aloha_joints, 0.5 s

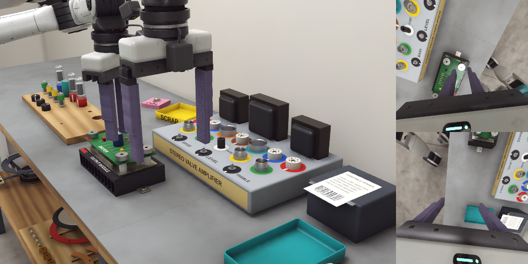R joints 125 30 -118 77 -59 90 -76, 524 -202 1016, 0 0 -100, 91 42 0, 108. L joints 99 18 -83 92 99 -99 -139, 438 35 955, -1 0 -100, -57 -82 1, 34. Torso joints 290. Camera 467 -850 1288, 14 92 -36, 99 -16 -3
[1.721, 0.309, -1.446, 1.608, 1.730, -1.736, -2.431, 0.26, 2.190, 0.515, -2.062, 1.340, -1.022, 1.563, -1.318, 0.84, 0.290]

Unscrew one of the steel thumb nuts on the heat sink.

[1.624, 0.319, -1.465, 1.642, 1.631, -1.688, -2.874, 0.26, 2.190, 0.515, -2.062, 1.339, -1.022, 1.563, -1.319, 0.84, 0.290]
